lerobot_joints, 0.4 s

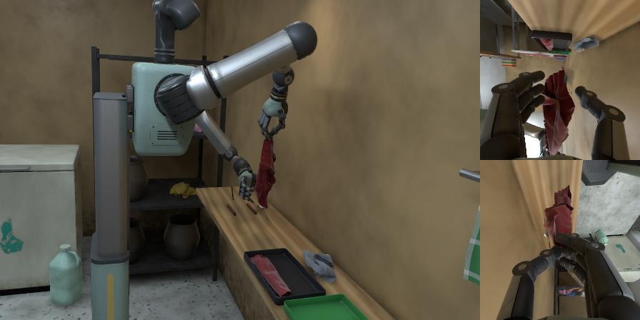R joints 121 15 -103 105 -55 27 9, 464 87 442, 0 34 -94, -100 -1 0, 0, tips 0 -6 143, 23 2 145, 0 10 146, -23 4 145. L joints 65 60 -115 85 4 57 -42, 468 195 170, 0 -97 -25, 100 0 0, 49, tips 0 34 145, 23 -33 147, 0 -33 147, -23 -32 147. Torso joints 931. Base. Camera -109 -1334 691, 30 93 -23, 95 -29 6
{"right_j1.pos": 121.4, "right_j2.pos": 15.3, "right_j3.pos": -102.8, "right_j4.pos": 104.6, "right_j5.pos": -55.5, "right_j6.pos": 26.8, "right_j7.pos": 8.8, "right_grip.pos": 0, "right_thumb_x.pos": 0.0, "right_thumb_y.pos": -6.1, "right_thumb_z.pos": 142.8, "right_index_x.pos": 23.0, "right_index_y.pos": 2.3, "right_index_z.pos": 144.6, "right_middle_x.pos": 0.0, "right_middle_y.pos": 10.4, "right_middle_z.pos": 146.4, "right_ring_x.pos": -23.0, "right_ring_y.pos": 4.5, "right_ring_z.pos": 144.7, "left_j1.pos": 65.3, "left_j2.pos": 60.3, "left_j3.pos": -115.4, "left_j4.pos": 84.8, "left_j5.pos": 4.1, "left_j6.pos": 57.0, "left_j7.pos": -42.4, "left_grip.pos": 39, "left_thumb_x.pos": 0.0, "left_thumb_y.pos": 34.3, "left_thumb_z.pos": 145.2, "left_index_x.pos": 23.0, "left_index_y.pos": -32.6, "left_index_z.pos": 146.9, "left_middle_x.pos": 0.0, "left_middle_y.pos": -32.8, "left_middle_z.pos": 146.8, "left_ring_x.pos": -23.0, "left_ring_y.pos": -32.4, "left_ring_z.pos": 146.9, "t1.pos": 930.9, "forward.pos": 0.0, "left.pos": 0.0, "turn_left.pos": 0.0}

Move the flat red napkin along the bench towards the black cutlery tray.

{"right_j1.pos": 121.4, "right_j2.pos": 15.2, "right_j3.pos": -102.7, "right_j4.pos": 104.6, "right_j5.pos": -55.4, "right_j6.pos": 26.8, "right_j7.pos": 8.8, "right_grip.pos": 0, "right_thumb_x.pos": 0.0, "right_thumb_y.pos": -2.3, "right_thumb_z.pos": 140.6, "right_index_x.pos": 23.0, "right_index_y.pos": 3.1, "right_index_z.pos": 144.7, "right_middle_x.pos": 0.0, "right_middle_y.pos": 4.3, "right_middle_z.pos": 144.3, "right_ring_x.pos": -23.0, "right_ring_y.pos": 4.8, "right_ring_z.pos": 144.7, "left_j1.pos": 59.9, "left_j2.pos": 55.4, "left_j3.pos": -111.5, "left_j4.pos": 84.7, "left_j5.pos": 7.6, "left_j6.pos": 52.8, "left_j7.pos": -41.1, "left_grip.pos": 40, "left_thumb_x.pos": 0.0, "left_thumb_y.pos": 34.1, "left_thumb_z.pos": 145.3, "left_index_x.pos": 23.0, "left_index_y.pos": -32.7, "left_index_z.pos": 146.9, "left_middle_x.pos": 0.0, "left_middle_y.pos": -32.2, "left_middle_z.pos": 146.9, "left_ring_x.pos": -23.0, "left_ring_y.pos": -32.6, "left_ring_z.pos": 146.9, "t1.pos": 931.1, "forward.pos": 0.0, "left.pos": 0.2, "turn_left.pos": 0.0}
